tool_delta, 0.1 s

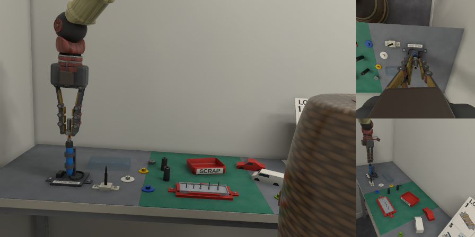R -298 229 827, -3 100 0, -99 -3 -10, 19. Camera 1197, 2 21 98, 100 -7 0

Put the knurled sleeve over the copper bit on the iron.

R500499507500501475490
